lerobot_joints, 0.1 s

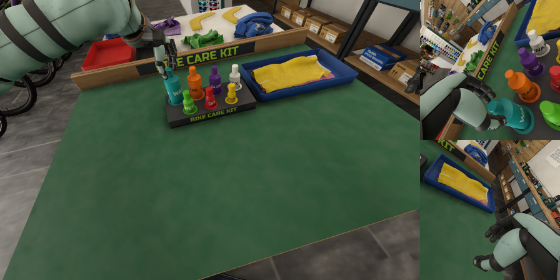R joints 134 92 -88 120 -124 93 -142, 556 -255 161, 0 0 -100, 99 -12 0, 37, tips 13 15 105, 18 64 106, 3 64 105. L joints 108 76 -65 98 102 -88 72, 659 242 128, 1 1 -100, -100 6 -1, 34, tips 13 -16 105, 18 -62 105, 4 -62 106. Torso joints 80. Base. Camera 273 21 356, 58 20 -79, 21 -97 -9
{"right_j1.pos": 133.9, "right_j2.pos": 91.7, "right_j3.pos": -88.5, "right_j4.pos": 119.6, "right_j5.pos": -123.7, "right_j6.pos": 92.6, "right_j7.pos": -142.1, "right_grip.pos": 45, "right_thumb_x.pos": 12.5, "right_thumb_y.pos": 14.7, "right_thumb_z.pos": 104.7, "right_index_x.pos": 17.6, "right_index_y.pos": 63.8, "right_index_z.pos": 105.6, "right_middle_x.pos": 3.3, "right_middle_y.pos": 64.0, "right_middle_z.pos": 105.1, "left_j1.pos": 107.7, "left_j2.pos": 76.5, "left_j3.pos": -64.9, "left_j4.pos": 97.8, "left_j5.pos": 101.6, "left_j6.pos": -88.0, "left_j7.pos": 71.7, "left_grip.pos": 42, "left_thumb_x.pos": 12.8, "left_thumb_y.pos": -15.8, "left_thumb_z.pos": 104.6, "left_index_x.pos": 18.2, "left_index_y.pos": -61.8, "left_index_z.pos": 105.5, "left_middle_x.pos": 3.5, "left_middle_y.pos": -62.1, "left_middle_z.pos": 105.8, "t1.pos": 80.1, "forward.pos": 0.0, "left.pos": 0.0, "turn_left.pos": 0.0}

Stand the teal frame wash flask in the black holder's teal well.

{"right_j1.pos": 133.9, "right_j2.pos": 91.7, "right_j3.pos": -88.5, "right_j4.pos": 119.6, "right_j5.pos": -123.7, "right_j6.pos": 92.6, "right_j7.pos": -142.1, "right_grip.pos": 50, "right_thumb_x.pos": 12.5, "right_thumb_y.pos": 12.9, "right_thumb_z.pos": 104.7, "right_index_x.pos": 17.7, "right_index_y.pos": 65.8, "right_index_z.pos": 105.6, "right_middle_x.pos": 3.3, "right_middle_y.pos": 66.0, "right_middle_z.pos": 105.1, "left_j1.pos": 108.8, "left_j2.pos": 76.3, "left_j3.pos": -64.8, "left_j4.pos": 97.1, "left_j5.pos": 102.8, "left_j6.pos": -89.2, "left_j7.pos": 71.5, "left_grip.pos": 45, "left_thumb_x.pos": 13.0, "left_thumb_y.pos": -15.2, "left_thumb_z.pos": 104.5, "left_index_x.pos": 17.2, "left_index_y.pos": -63.6, "left_index_z.pos": 105.5, "left_middle_x.pos": 3.5, "left_middle_y.pos": -63.9, "left_middle_z.pos": 105.8, "t1.pos": 80.1, "forward.pos": 0.0, "left.pos": 0.0, "turn_left.pos": 0.0}
